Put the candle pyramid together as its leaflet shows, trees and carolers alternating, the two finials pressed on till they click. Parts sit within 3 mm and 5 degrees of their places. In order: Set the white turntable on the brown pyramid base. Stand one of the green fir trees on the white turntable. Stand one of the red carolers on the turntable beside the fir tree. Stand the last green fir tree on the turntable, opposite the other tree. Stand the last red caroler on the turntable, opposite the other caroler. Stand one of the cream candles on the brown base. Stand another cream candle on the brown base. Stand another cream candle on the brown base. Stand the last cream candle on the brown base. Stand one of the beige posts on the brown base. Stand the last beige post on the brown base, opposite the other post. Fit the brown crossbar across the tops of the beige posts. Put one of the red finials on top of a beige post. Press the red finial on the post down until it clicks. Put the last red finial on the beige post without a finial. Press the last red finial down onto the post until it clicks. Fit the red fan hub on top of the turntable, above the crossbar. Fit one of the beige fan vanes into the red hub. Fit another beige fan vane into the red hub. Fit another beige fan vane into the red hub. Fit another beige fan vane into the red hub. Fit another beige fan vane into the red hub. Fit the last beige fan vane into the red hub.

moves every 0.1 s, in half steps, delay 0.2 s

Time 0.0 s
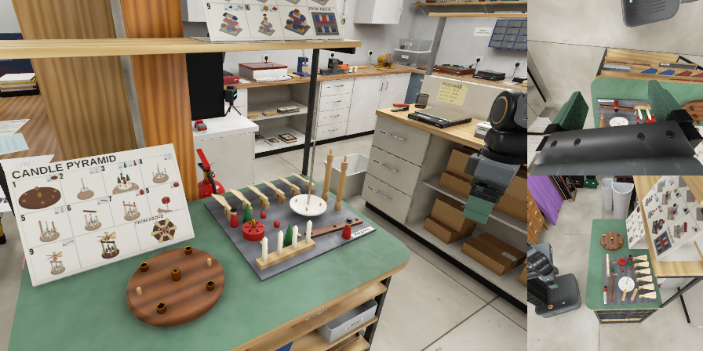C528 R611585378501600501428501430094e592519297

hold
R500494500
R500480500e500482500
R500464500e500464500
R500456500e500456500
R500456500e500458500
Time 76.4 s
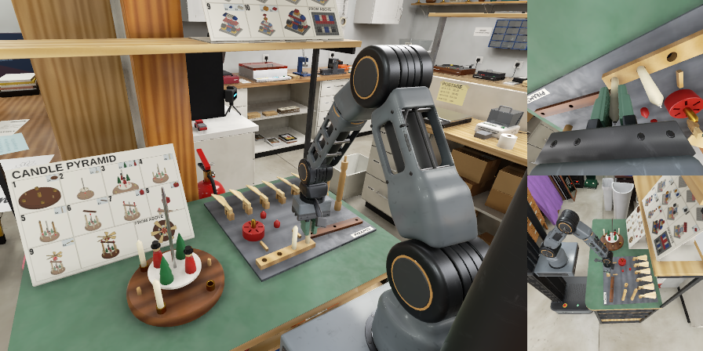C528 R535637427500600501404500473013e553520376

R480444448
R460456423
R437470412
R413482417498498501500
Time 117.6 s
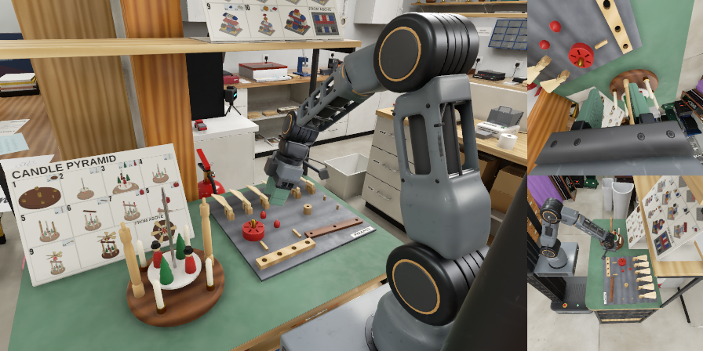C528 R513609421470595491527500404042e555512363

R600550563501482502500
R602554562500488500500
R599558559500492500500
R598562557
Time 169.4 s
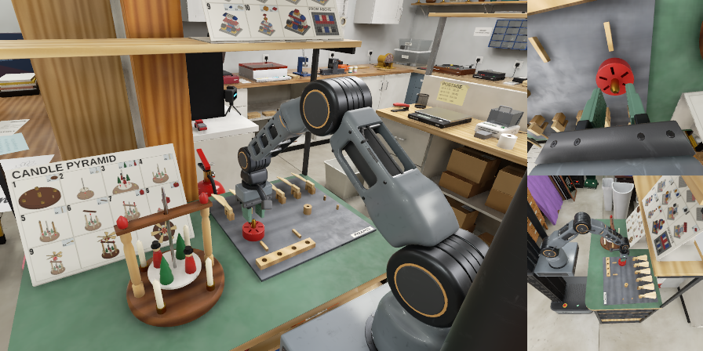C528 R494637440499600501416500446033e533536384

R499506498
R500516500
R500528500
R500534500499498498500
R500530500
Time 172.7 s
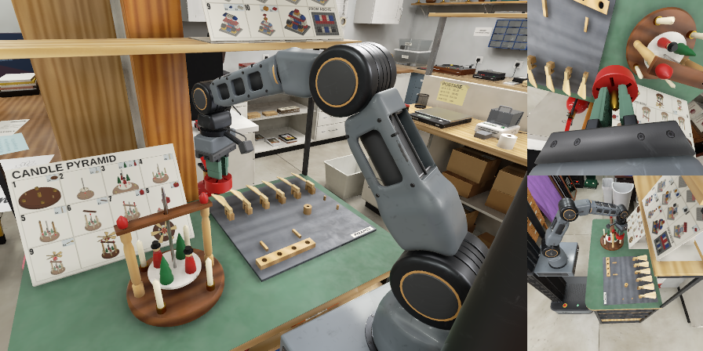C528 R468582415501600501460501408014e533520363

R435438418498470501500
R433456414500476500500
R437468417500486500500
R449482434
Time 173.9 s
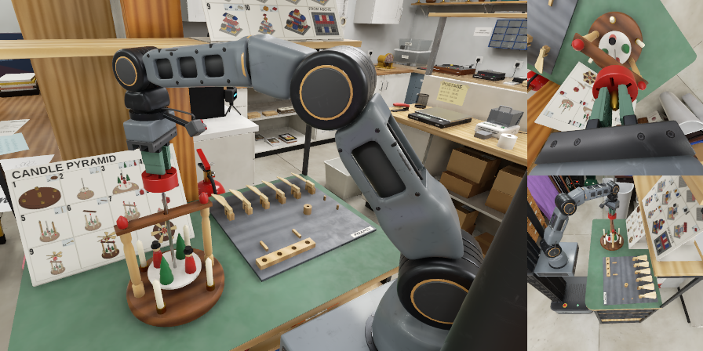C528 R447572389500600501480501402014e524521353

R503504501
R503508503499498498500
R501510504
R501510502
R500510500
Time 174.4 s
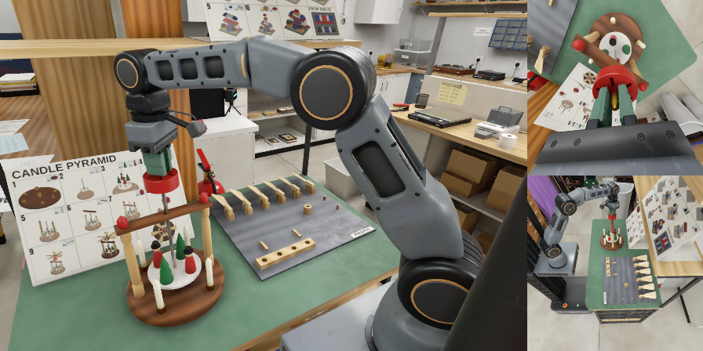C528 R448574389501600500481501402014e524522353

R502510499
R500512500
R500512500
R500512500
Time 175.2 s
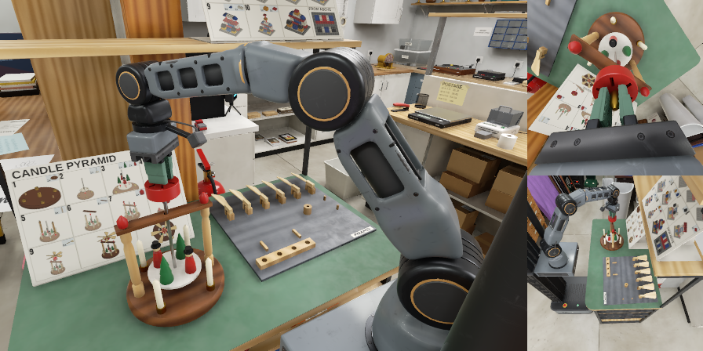C528 R448578389501600500481501402014e524522353

R500502500500500500513
hold
hold
R500500500
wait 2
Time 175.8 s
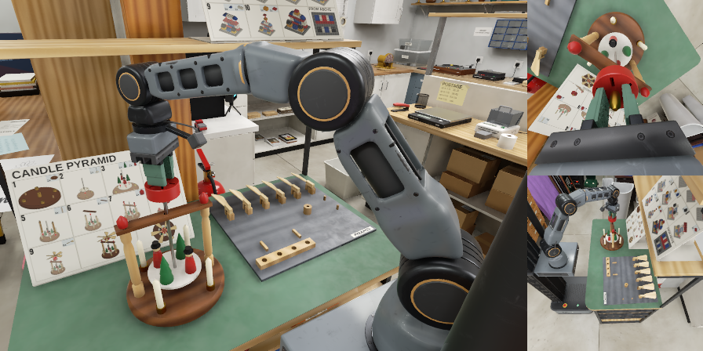C528 R448578389501600500481501402027e524522353

R500494500
R500482500
R501464502
R503444503
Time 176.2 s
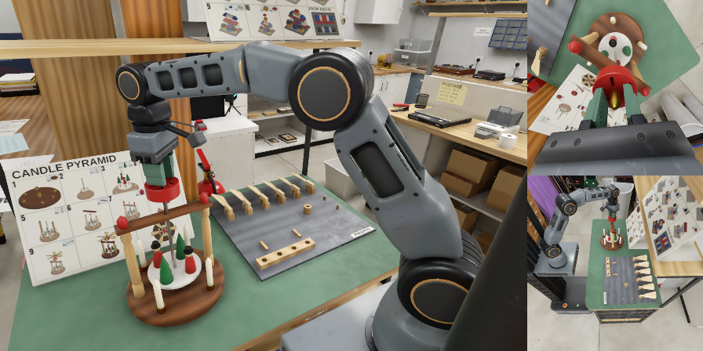C528 R448576389501600500481501402027e524522353

R504438509
R506456521
R508488540
R512524560
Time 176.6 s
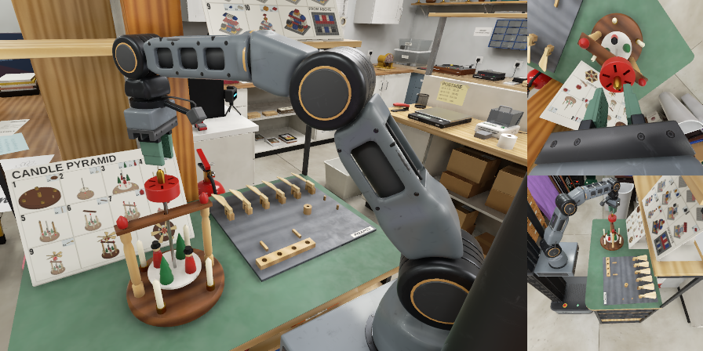C528 R449565391501600500481501402027e524522354

R517554573
R519578580
R520588582501502502500
R519590585501504502500
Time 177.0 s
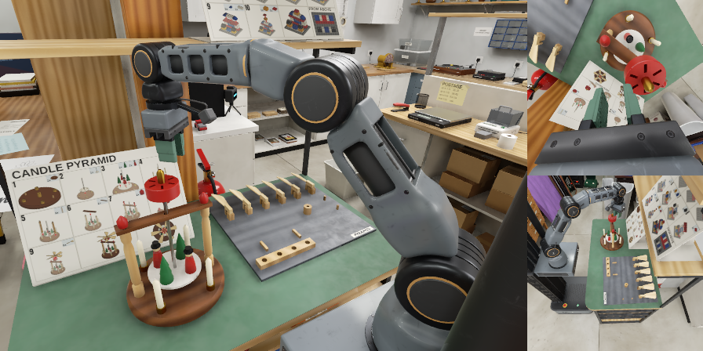C528 R452575406501600500481500402027e523526361

R520588587502514506500
R523584590506536517500
R529580589512556526500
R532580591518564530500
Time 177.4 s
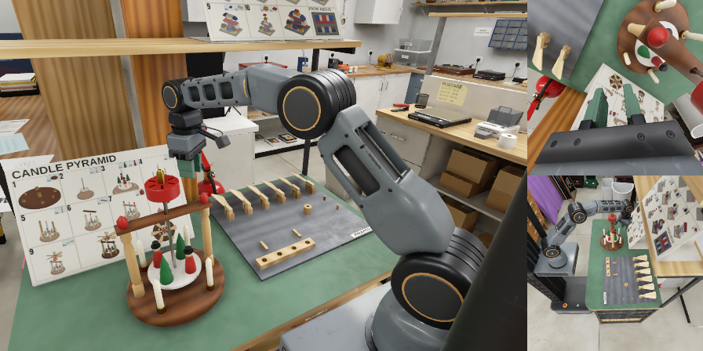C528 R456595425495600502468500405027e523532371

R531582589519566529500
R532586591523568528500
R532586586523560521500
R533588582516542515500
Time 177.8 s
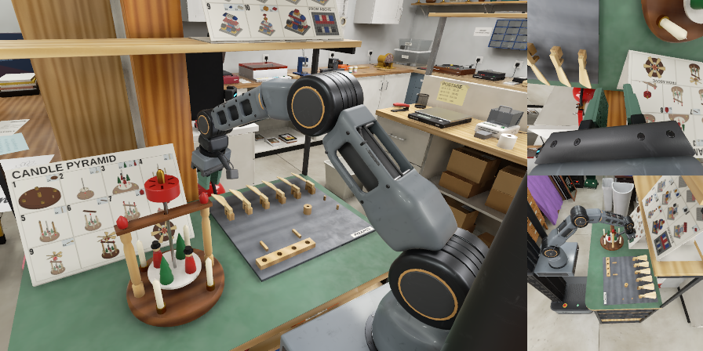C528 R463613445480595522426501432027e527534377

R533588575512524508500
R525578561
R518566542
R508548522
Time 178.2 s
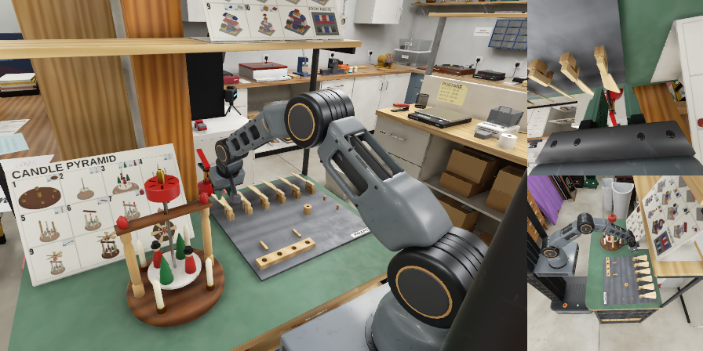C528 R470632462480592534414500449027e526545387

R502528506
R500512500
hold
hold
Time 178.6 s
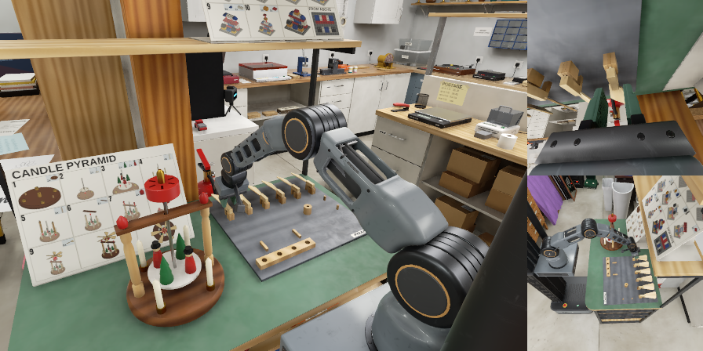C528 R471639464479592535414500449027e526550390

R498508501498500501493
R498518501
R500522500
R500518500500502500500
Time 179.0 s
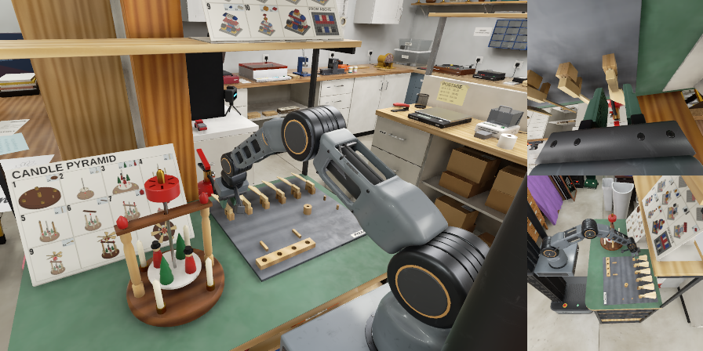C528 R471641465479592534414500449022e525551390

R500510500
hold
hold
hold
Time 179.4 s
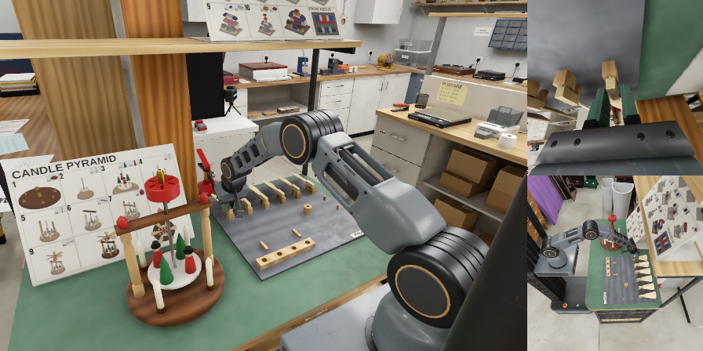C528 R471644465479592534414499449020e525553391

R500500500500500500480
hold
hold
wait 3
R500494500
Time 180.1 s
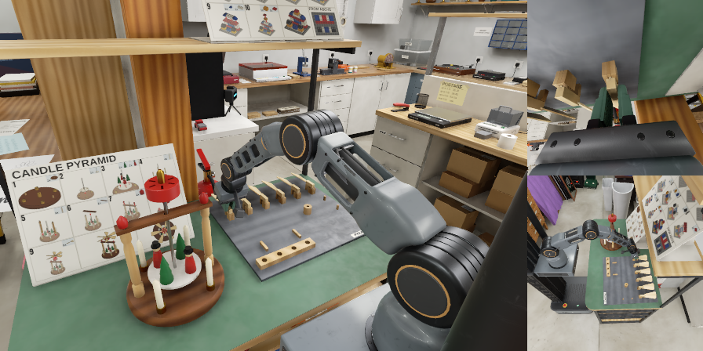C528 R471644465479592534414500449011e525553391

R500484500
R500470500
R500458500
R499446496500498500500
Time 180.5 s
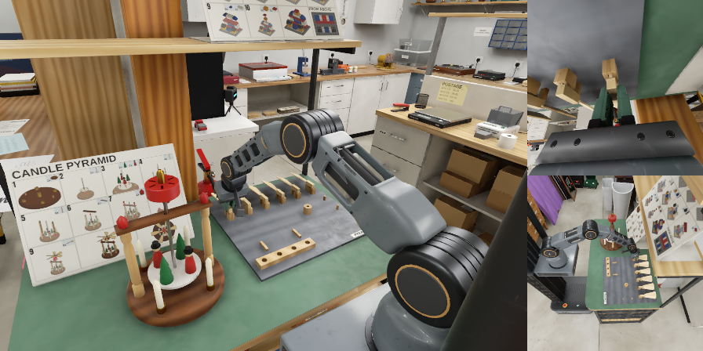C528 R471640465479592534414499449011e525551390

R496438491500496500500
R494442489500494500500
R494460489500494500500
R495480491500494500500
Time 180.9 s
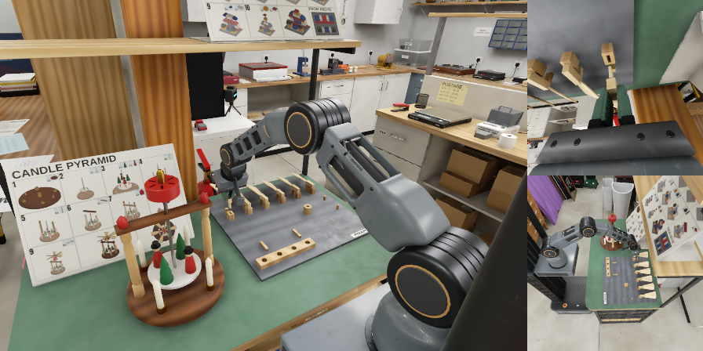C528 R471629463479592534415500448011e527544387

R497492497
hold
hold
hold
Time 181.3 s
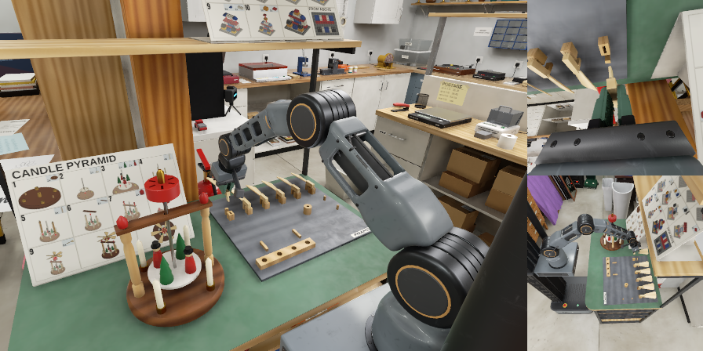C528 R470625462478592533417500445011e527542386

R500484500
R499466496
R499438485500490500500
R499414475500476500500
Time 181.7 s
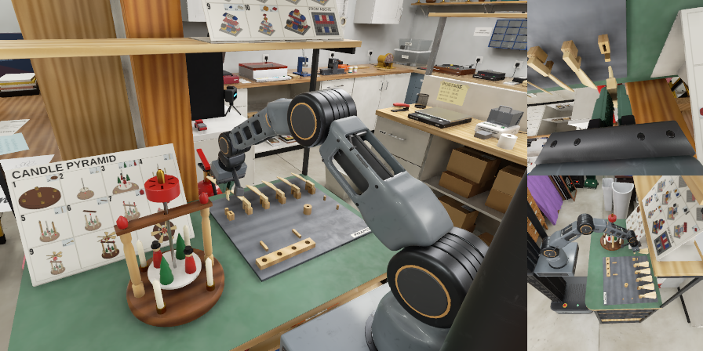C528 R470622462478592533417500445011e528540385

R500408460500456500500
R500414449500438500500
R500420442498428501500
R498426439498424501500
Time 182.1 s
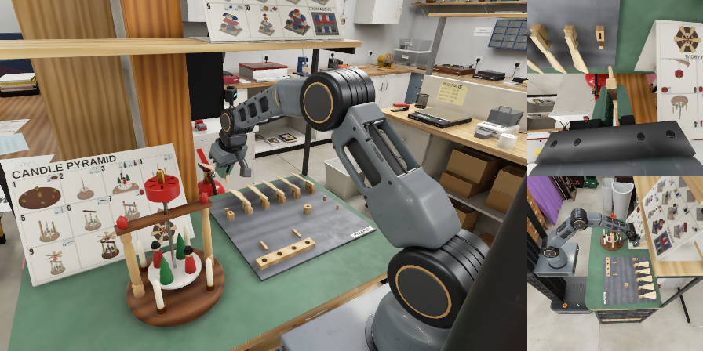C528 R469603453468591525438500422011e534529378

R499428436500422500500
R501430434500424500500
R501430434498424501500
R500430432498424501500
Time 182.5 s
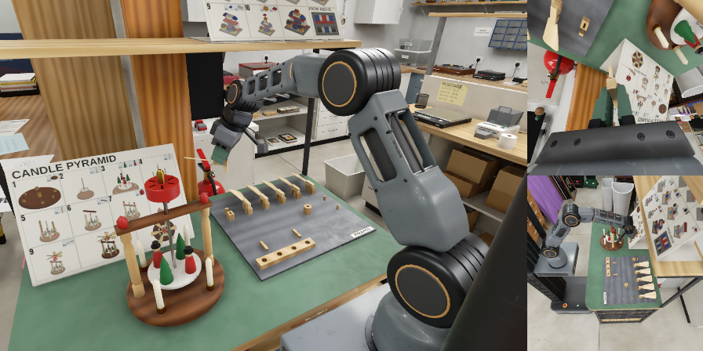C528 R470585437460592502497501400011e539522371

R499432430500422500500
R499436428500422500500
R497436424498422501500
R495440425497424499500
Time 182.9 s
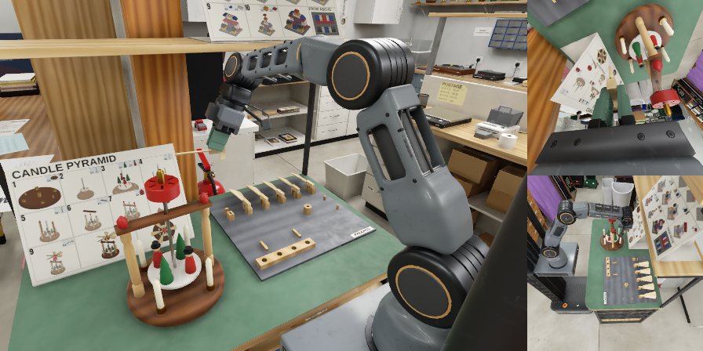C528 R469572424464592482547501412011e540519367

R492442422497422499500
R486450422497424499500
R478458419498424501500
R472468419498424501500
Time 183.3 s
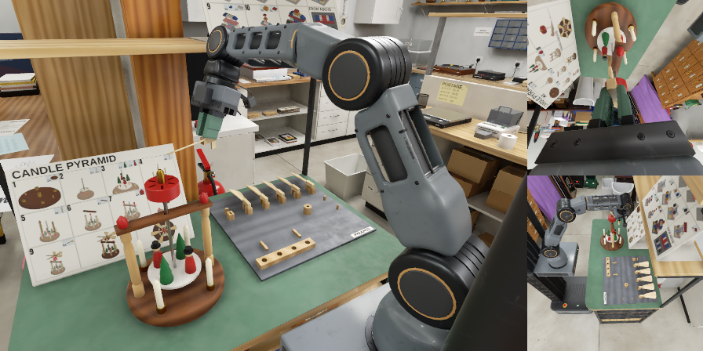C528 R468559407481592465588500452011e536519364

R463480420498424501500
R456494423497428499500
R449514427499438498500
R448534434500450500500
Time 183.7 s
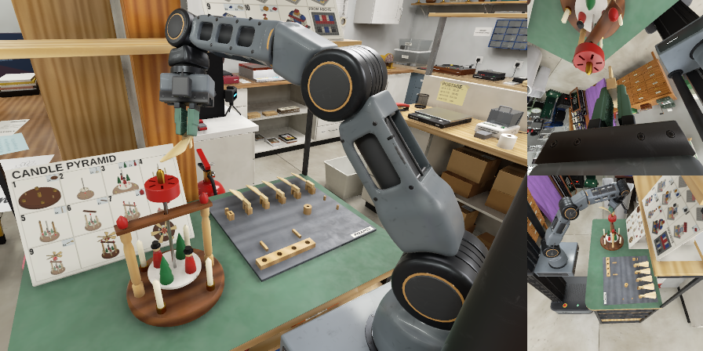C528 R460554389503591459600500507011e526524362

R462548455498470501500
R480554480498488501500
R493546494
R499532498
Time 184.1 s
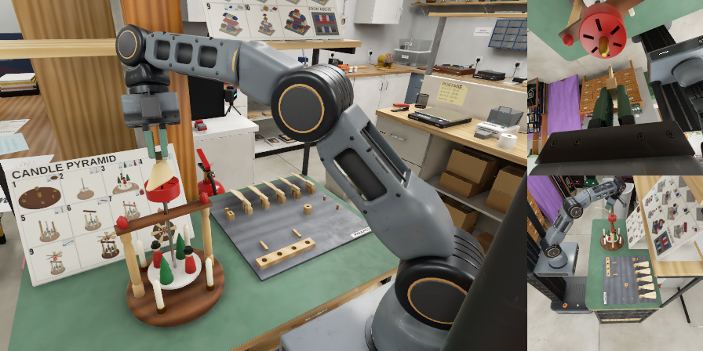C528 R451565379514591461595499532011e518528359

R500516500
hold
hold
hold
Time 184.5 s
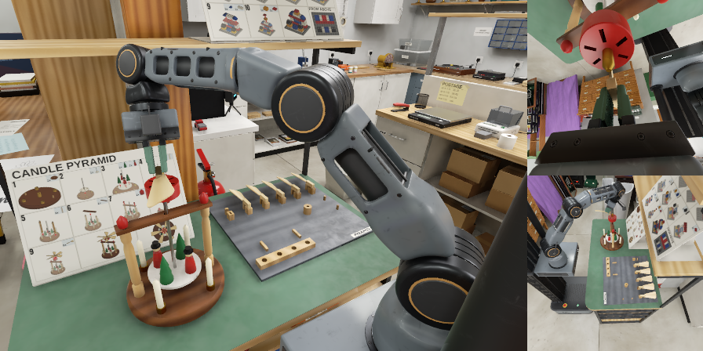C528 R451568379514591461595500532011e519528359

hold
R503504501
R503510501501500502500
R502512499
R500510500
R500510500
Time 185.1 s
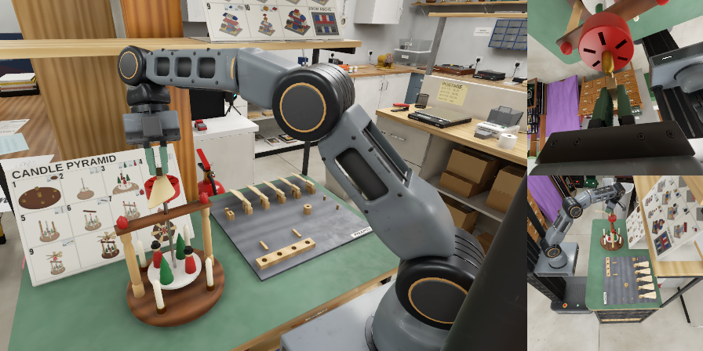C528 R451570379513591461595500532011e519527359

R500512500
R500510500
R500510500
R500512500
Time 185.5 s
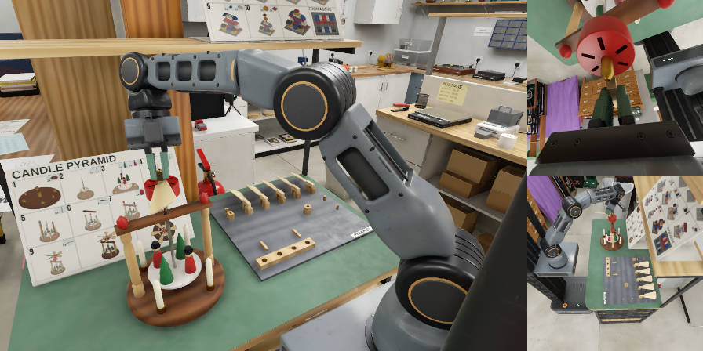C528 R451572379513591461595500532011e519527359

R500510500
R501510502
R501510502
R500506500
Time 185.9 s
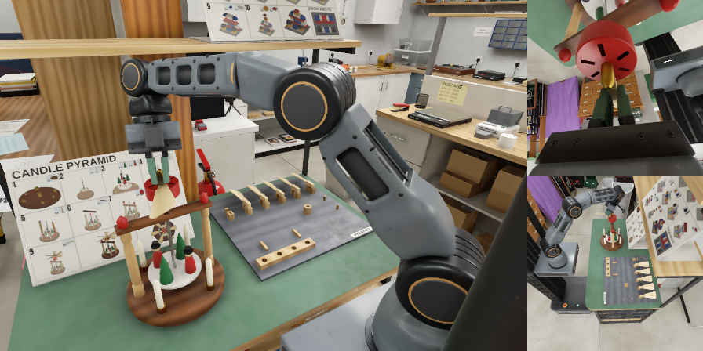C528 R451575379513591461595500532011e519527359

hold
R500500500
hold
R500500500500500500510
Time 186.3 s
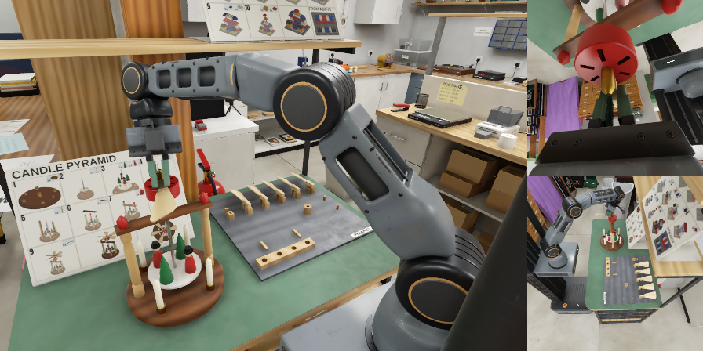C528 R451576379513591461595500532011e519527359

R500500500500500500506
hold
hold
hold
hold
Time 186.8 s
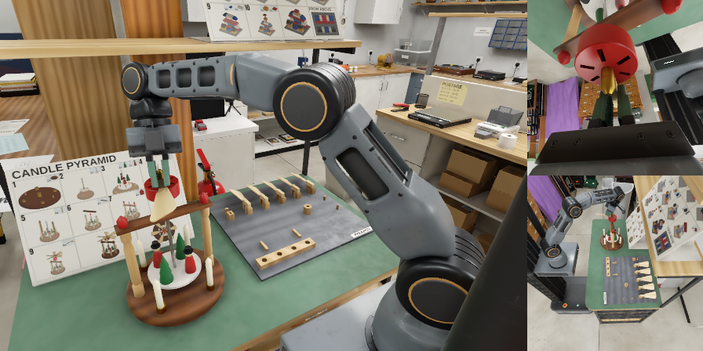C528 R451576379513591461595500532016e519527359

R500498500
R500486500
R503470501
R509454512500504500500
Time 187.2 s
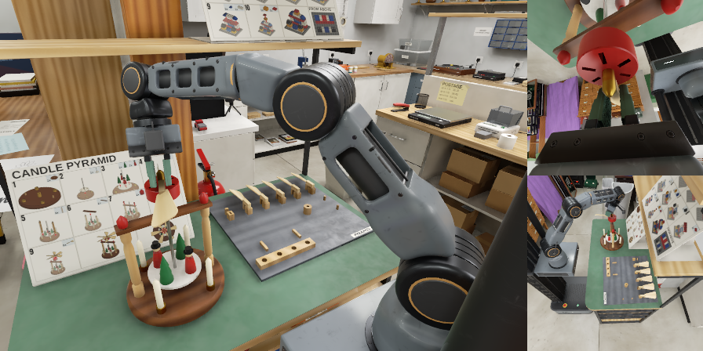C528 R451575379513591461595500532017e519527359

R517448528500510500500
R529460555500528500500
R542478578500546500500
R546498588500560500500
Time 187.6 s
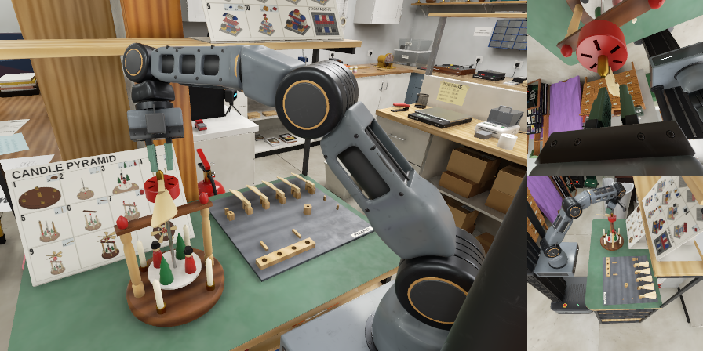C528 R454566383510591461597500525017e522526361

R542514589502572499500
R537530587502576499500
R532540586500576500500
R527550582500576500500
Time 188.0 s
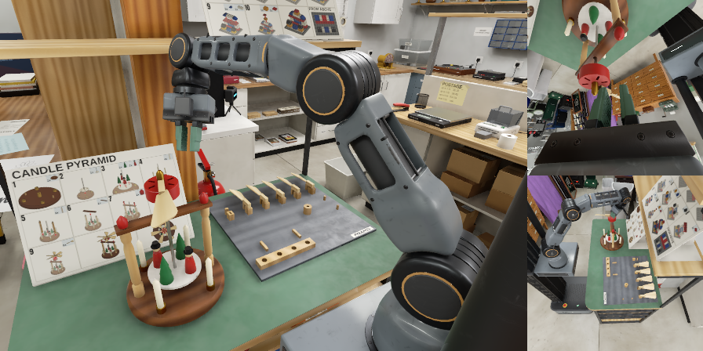C528 R463566403490592461597500477017e532522366

R521562580502576499500
R517570575502576499500
R514574572502576499500
R513578570502576499500
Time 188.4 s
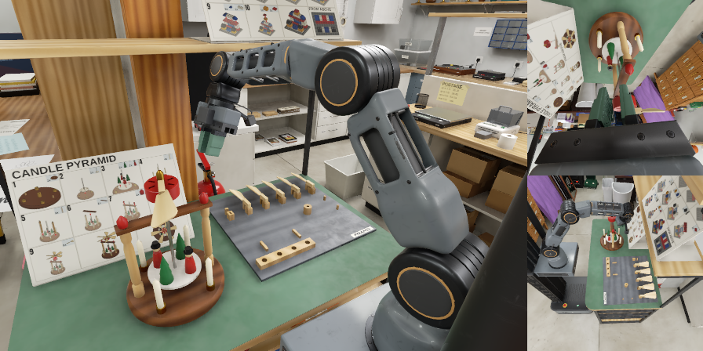C528 R469578420471592473569500427017e537522370

R513580568502576499500
R513580568502576499500
R515580567502576499500
R517578568500576500500
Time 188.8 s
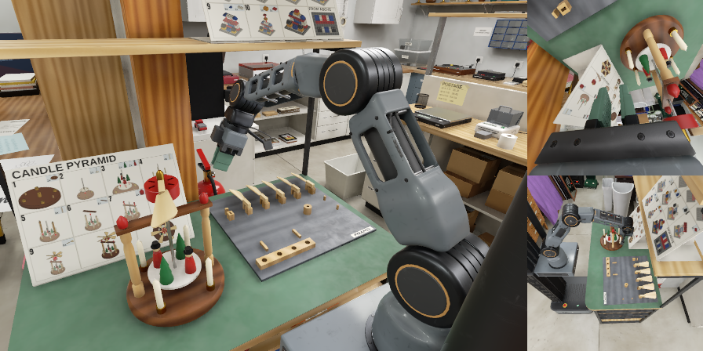C528 R472595436461592494517500401017e538524375

R522576571499576498500
R527576571501578497500
R527572571502576499500
R530574574502572499500
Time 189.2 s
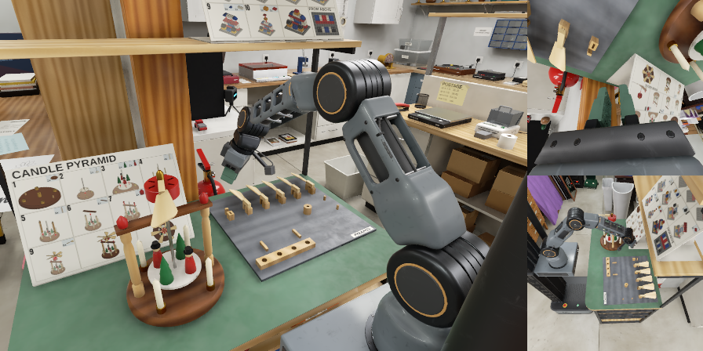C528 R477613452464592516459500409017e536531381

R535578577502568499500
R532574567502550499500
R524566553502528499500
R514552531
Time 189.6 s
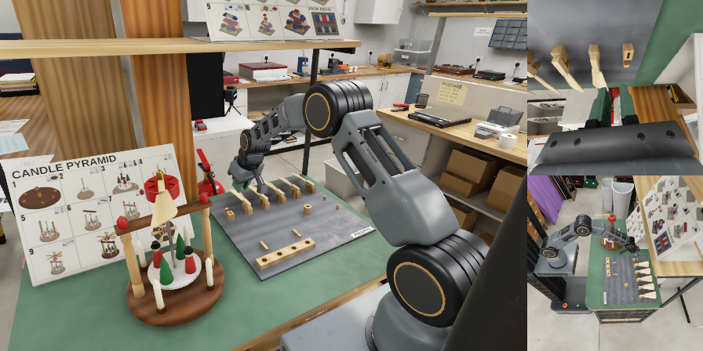C528 R484629468477592532419500442017e534543390

R504538511500502500500
R498518501
hold
hold
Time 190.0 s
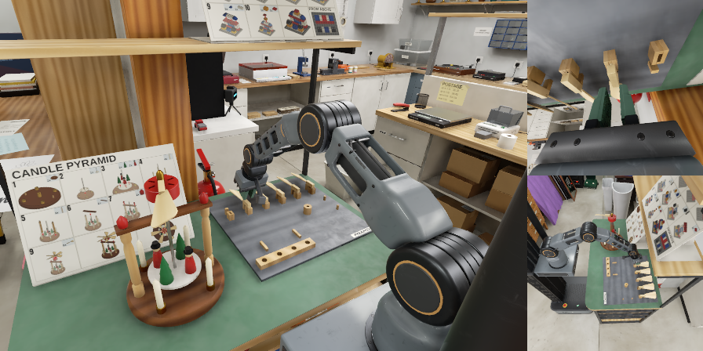C528 R487639474479592534414500449017e533550394

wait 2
R500508500499500498503
R500518500
R497522499
R499520498
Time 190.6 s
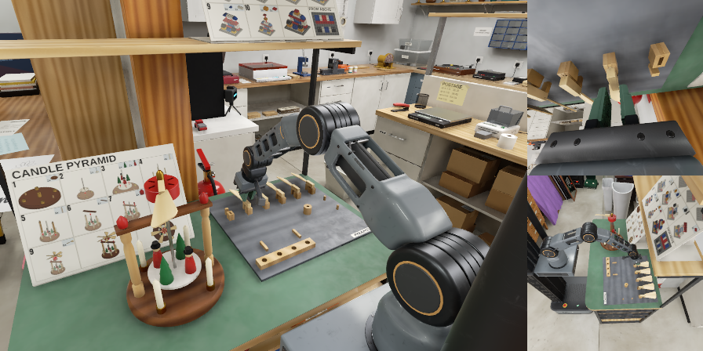C528 R486640474480592534414500449017e533551395

R500512500
hold
hold
hold
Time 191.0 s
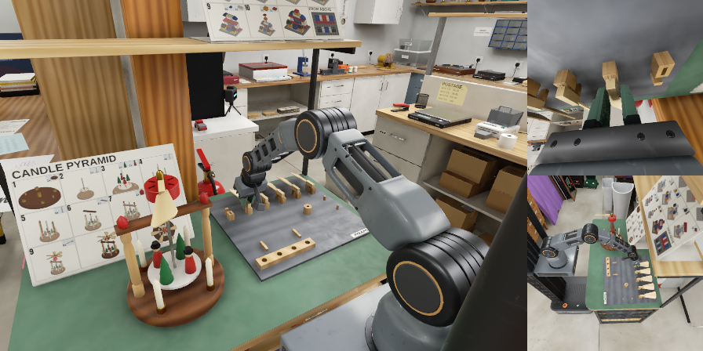C528 R486644474480592534414500449020e532553395

hold
hold
R500500500500500500480
hold
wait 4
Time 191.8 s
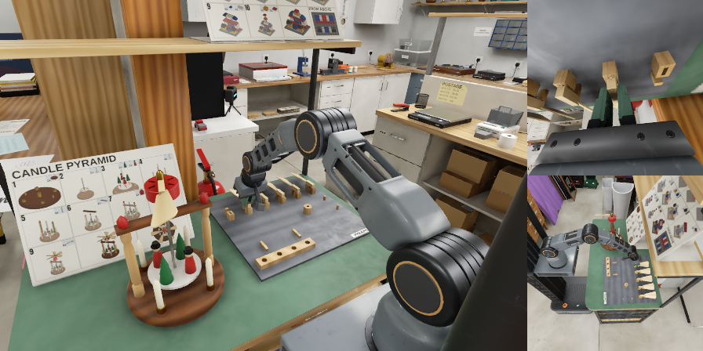C528 R486644474480592534414500449011e532553395

R500494500
R500484500
R500470500
R500458500
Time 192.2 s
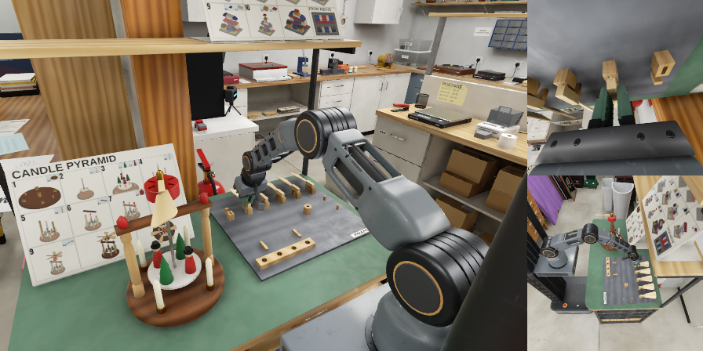C528 R486642474480592534414500449011e532552395

R499446496
R496438489
R492444484500498500500
R492462484500496500500
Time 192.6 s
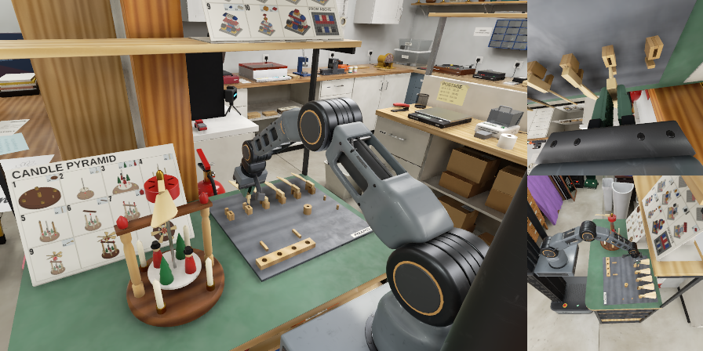C528 R486631472480592534414500449011e534545392

R494480489
hold
hold
hold
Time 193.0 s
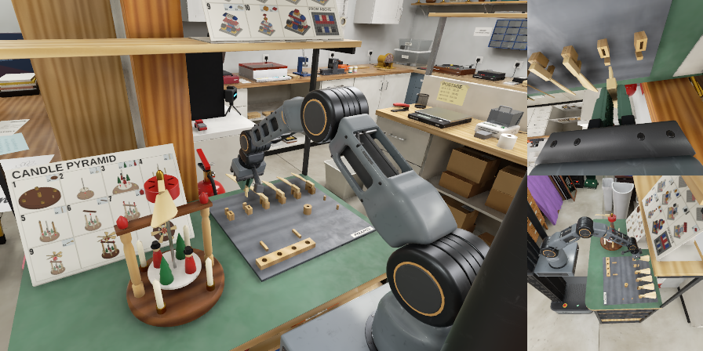C528 R484626470480592534415500447011e534541389

R496490491
R489478476500498500500
R475460452500494500500
R461446431502488499500
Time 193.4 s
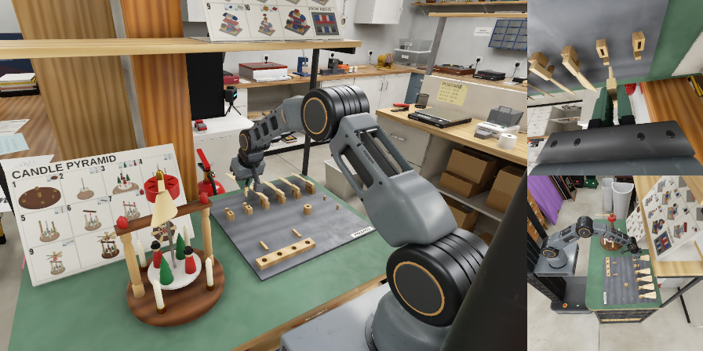C528 R483623468479592534415500447011e534539387

R451434416502478499500
R447428411502470499500
R445424410502466499500
R442422409502464499500
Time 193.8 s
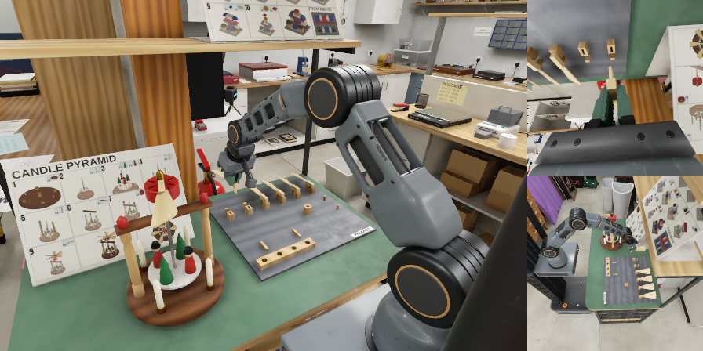C528 R472607448474591531426502432011e534527375

R441422411501464502500
R441420411501464502500
R441422411503464501500
R441420411503464501500
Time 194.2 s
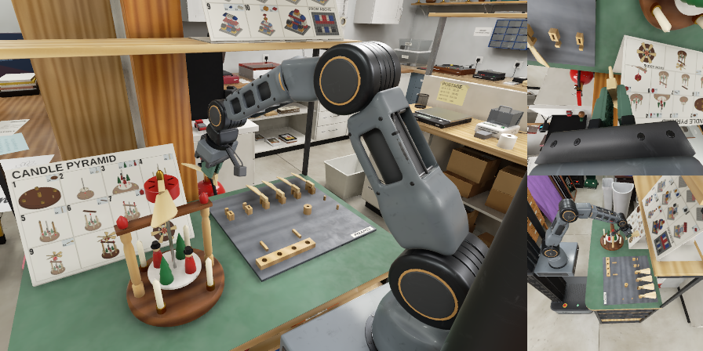C528 R461592431466591526444503417011e535519363

R440420409501464502500
R441422411501466502500
R443426410501470502500
R447430409501474502500
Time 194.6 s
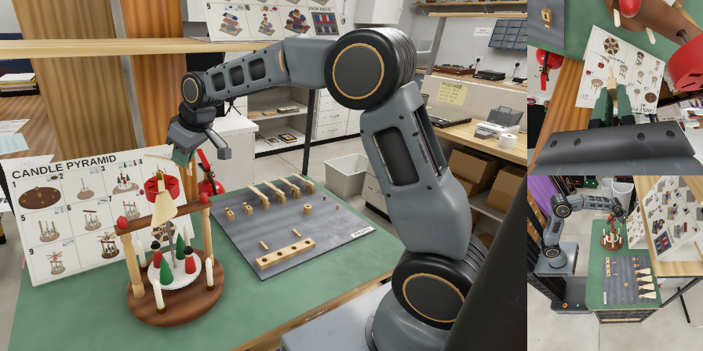C528 R446573409459590517470505405011e536515355

R457444414501484502500
R471462428
R485492454500498500500
R494516479
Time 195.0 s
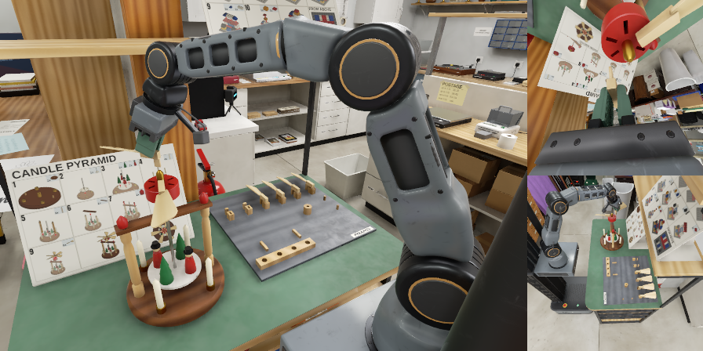C528 R438563392457589513480505402011e535514348

R499528492
R501526497
R502516499
hold
